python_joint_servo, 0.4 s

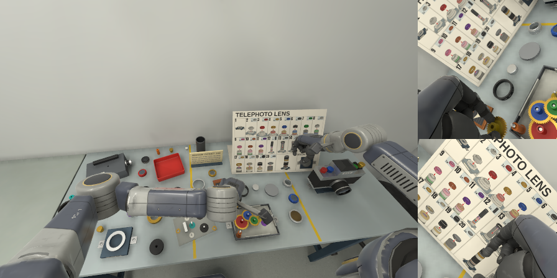R joints 87 76 -90 96 76 -55 0, 482 -401 191, 0 0 -100, 99 17 0, 14, tips 15 26 124, 15 68 125, 6 44 74, -10 40 66, -22 39 59. L joints 1 59 -92 102 25 -81 71, 362 -127 129, -1 0 -100, -86 51 1, 5, tips 15 -32 124, 16 -58 125, 6 -45 62, -10 -42 56, -22 -42 51. Torso joints 687. Base. Camera 114 -11 700, 70 -8 -71, -11 -99 0
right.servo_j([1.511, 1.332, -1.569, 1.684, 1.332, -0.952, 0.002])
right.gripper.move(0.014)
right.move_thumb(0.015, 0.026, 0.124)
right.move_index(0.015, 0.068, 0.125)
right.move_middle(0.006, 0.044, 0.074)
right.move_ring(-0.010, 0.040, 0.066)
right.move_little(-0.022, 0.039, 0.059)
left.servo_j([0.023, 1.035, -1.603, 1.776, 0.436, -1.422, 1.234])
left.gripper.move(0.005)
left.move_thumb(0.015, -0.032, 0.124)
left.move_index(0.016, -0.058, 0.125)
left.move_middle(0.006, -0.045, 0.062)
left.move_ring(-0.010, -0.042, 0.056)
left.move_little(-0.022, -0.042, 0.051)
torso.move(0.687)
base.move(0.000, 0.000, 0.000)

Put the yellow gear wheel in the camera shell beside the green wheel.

right.servo_j([1.509, 1.332, -1.570, 1.686, 1.329, -0.952, 0.006])
right.move_index(0.015, 0.066, 0.125)
right.move_ring(-0.010, 0.041, 0.065)
left.servo_j([-0.362, 1.030, -1.505, 1.463, 0.396, -1.424, 1.376])
left.gripper.move(0.000)
left.move_thumb(0.016, -0.043, 0.121)
left.move_index(0.018, -0.047, 0.121)
left.move_ring(-0.011, -0.042, 0.056)
